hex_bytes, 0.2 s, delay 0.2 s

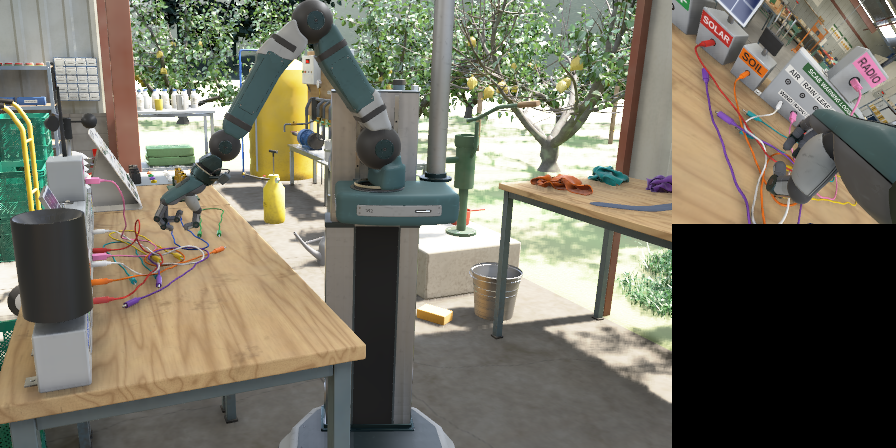R -377 388 1390, -3 100 2, -97 -2 -25, 11, tips 17 28 106, 17 66 108, 7 44 74. Base. Camera 482, 0 25 97, 100 -1 0

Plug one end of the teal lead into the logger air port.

8AC89D8397E372A66EE11800800800800800800800800800800800800
